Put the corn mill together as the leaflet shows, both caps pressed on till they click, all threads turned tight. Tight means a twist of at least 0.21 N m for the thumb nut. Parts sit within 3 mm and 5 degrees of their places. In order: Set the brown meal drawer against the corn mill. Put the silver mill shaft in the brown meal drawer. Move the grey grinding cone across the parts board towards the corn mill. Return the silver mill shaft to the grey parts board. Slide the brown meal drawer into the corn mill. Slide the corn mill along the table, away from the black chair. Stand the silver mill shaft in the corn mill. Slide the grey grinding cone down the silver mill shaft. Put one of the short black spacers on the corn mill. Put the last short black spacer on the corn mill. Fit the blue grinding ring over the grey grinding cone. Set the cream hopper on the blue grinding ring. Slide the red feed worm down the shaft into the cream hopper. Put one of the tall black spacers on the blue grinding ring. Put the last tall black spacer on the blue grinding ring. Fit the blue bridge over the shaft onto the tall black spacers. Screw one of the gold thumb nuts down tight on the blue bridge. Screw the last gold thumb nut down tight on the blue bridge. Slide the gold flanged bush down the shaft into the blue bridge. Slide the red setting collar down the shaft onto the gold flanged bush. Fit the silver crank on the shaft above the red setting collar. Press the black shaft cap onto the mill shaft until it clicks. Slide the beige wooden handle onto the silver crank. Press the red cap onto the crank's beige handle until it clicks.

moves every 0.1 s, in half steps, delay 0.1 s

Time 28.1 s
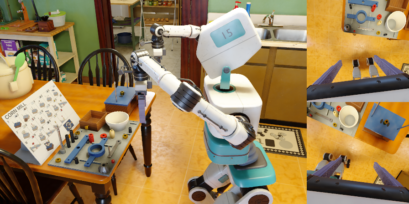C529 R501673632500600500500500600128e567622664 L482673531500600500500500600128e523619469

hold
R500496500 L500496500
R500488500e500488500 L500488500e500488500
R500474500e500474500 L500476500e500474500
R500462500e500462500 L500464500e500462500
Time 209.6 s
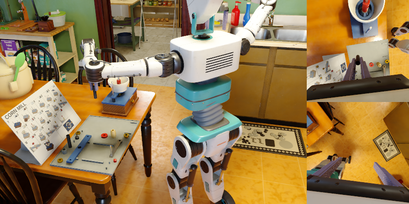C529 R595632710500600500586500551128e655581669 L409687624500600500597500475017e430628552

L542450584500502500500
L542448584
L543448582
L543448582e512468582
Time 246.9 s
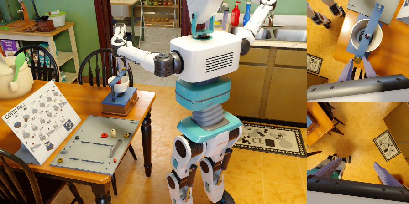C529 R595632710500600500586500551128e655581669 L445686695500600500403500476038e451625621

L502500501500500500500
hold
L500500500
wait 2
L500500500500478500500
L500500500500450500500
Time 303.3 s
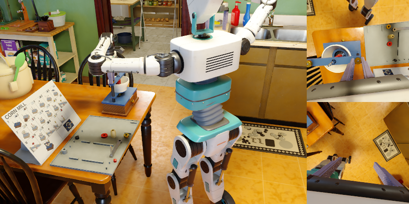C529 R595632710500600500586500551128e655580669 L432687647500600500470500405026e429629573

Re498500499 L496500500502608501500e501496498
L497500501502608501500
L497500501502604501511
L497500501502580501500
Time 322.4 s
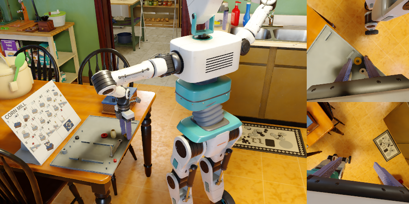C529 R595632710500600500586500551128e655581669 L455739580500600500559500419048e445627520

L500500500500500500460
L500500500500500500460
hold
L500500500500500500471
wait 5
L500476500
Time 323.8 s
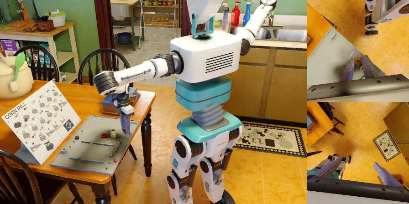C529 R595632710500600500586500551128e655581669 L455730582500600501560501420029e447626517

L487432575500484500500
L485434579500484500500
L487434579500484500500
L487434579500484500500
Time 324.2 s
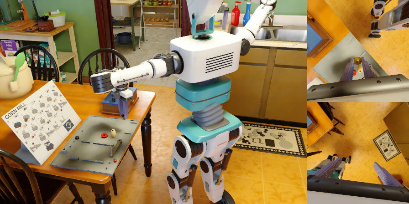C529 R595632710500600500586500551128e655581669 L452715598500600500569500428029e441629526

L487434579500484500500
L487434579500484500500
L485434581502484501500
Re500500500 L485434581502482501500e479486578
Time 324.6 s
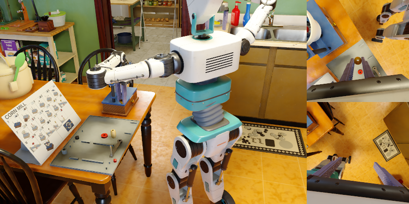C529 R595632710500600500586500551128e655581669 L449700615500600499577500437029e433631542

L485434579500482500500e484482582
L485434581500482500500e489480585
L486438581502482501500e494480583
L487440586501484503500e499478582
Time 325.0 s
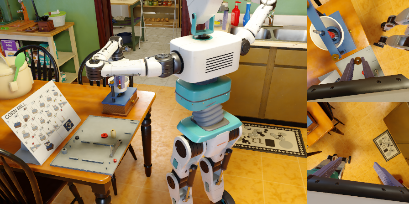C529 R595632710500600500586500551128e655580669 L446687630500600500584500446029e429628560

L484446587501484503500e505476587
L485450589500482500500
L485452589502482501500
L484452587502482501500
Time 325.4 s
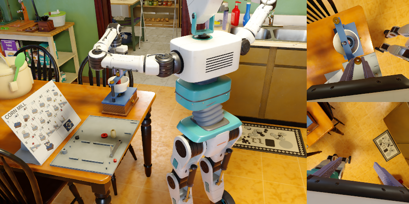C529 R595632710500600500586500551128e655580669 L442673651500600499591499459029e430623579

L485456581501484503500
L488468562501488503500
L492478542501490503500
L495490522
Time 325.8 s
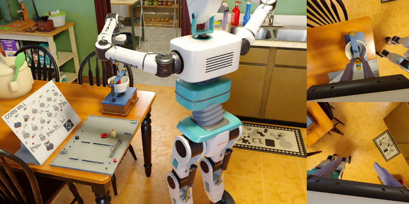C529 R595632710500600500586500551128e655580669 L439665667500600499595499469029e436618597

hold
hold
hold
L500520500
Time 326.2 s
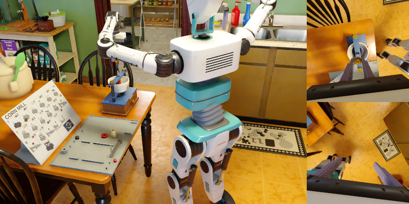C529 R595632710500600500586500551128e655580669 L438663671500600500596500473029e437617599

L500542500
L500554500e493518486
L500552500
L500538500
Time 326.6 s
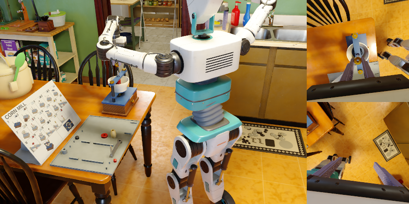C529 R595632710500600500586500551128e655580669 L438671671499600500596500473029e436620598

L500526500
L500520500
L500520500
L500528500
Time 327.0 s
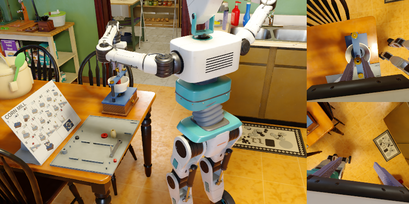C529 R595632710500600500586500551128e655581669 L438677671499600500596500473029e435623597

L500536500
L500534500
L499526497
L501514498
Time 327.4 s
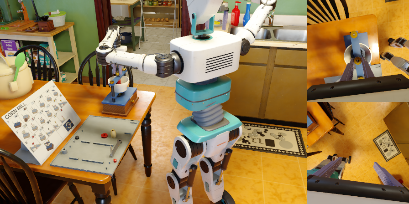C529 R595632710500600500586500551128e655581669 L438684671500600499596500472029e435626597

L501506498
L500502500
L502502501
L501504503
L499504502
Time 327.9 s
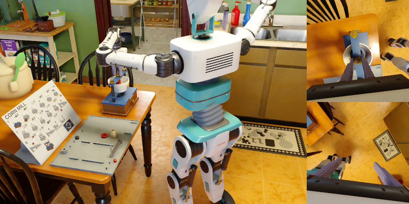C529 R595632710500600500586500551128e655580669 L438686671499600500596500473029e435627596

L497506501
hold
L498508499
L500510500
L500514500
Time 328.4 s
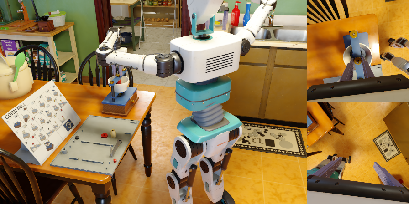C529 R595632710500600500586500551128e655580669 L438686671500600500596500472029e435627597

L500518500
hold
L499518497
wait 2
L499500497
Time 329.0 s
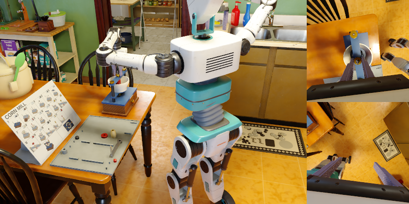C529 R595632710500600500586500551128e655581669 L438686671499600500596501472029e435627596

L499480497
L498458499500500500500
L500444500
L503446499e504468502
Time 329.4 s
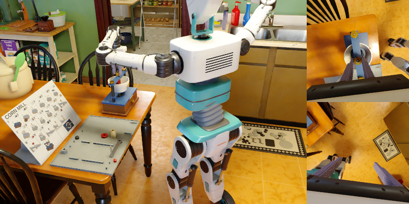C529 R595632711500600500586500551128e655581669 L438682671500600500596500473029e435626597

L502450501e505470504
L500450500
L500450500
L500454500
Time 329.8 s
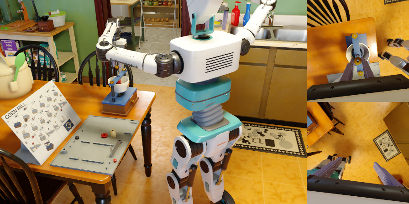C529 R595632710500600500586500551128e655580669 L438672671499600500596501473029e436620597

L499462502
L500480500
L500492500
hold
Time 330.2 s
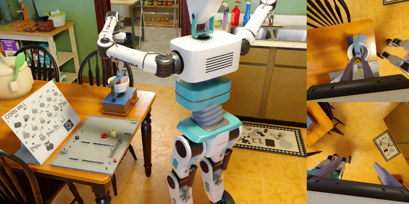C529 R595632710500600500586500551128e655580669 L438663671499600500596501472029e437617599

hold
L500526500
L500548500
L500558500
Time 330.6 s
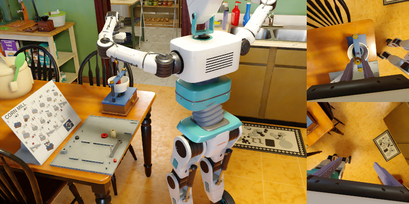C529 R595632710500600500586500551128e655580669 L438665671499600500596501472029e437617598

L500552500
L500540500
L500526500
L500520500
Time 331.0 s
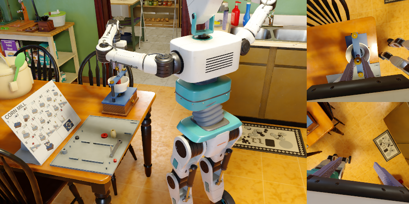C529 R595632710500600500586500551128e655580669 L438676671499600500596501472029e435623597

L500518500
L500512500
hold
hold
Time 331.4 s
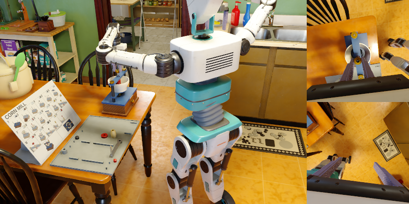C529 R595632710500600500586500551128e655580669 L438680671499600500596501472029e435625597

hold
L500516500e499500497
L500530500
L500530500
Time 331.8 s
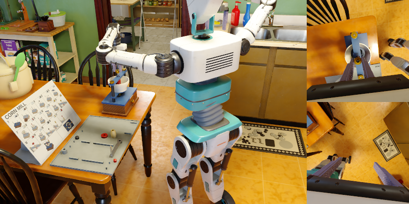C529 R595632710500600500586500551128e655580669 L438681671499600500596501472029e435625597

L500524500
L501512498
L499506497
hold
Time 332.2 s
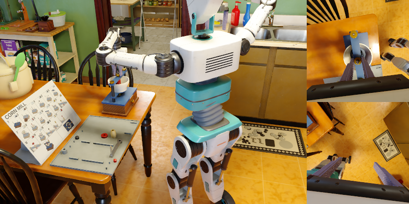C529 R595632710500600500586500551128e655580669 L438686671499600500596501472029e435627596

L500504500
hold
L499504502
hold
L498506499
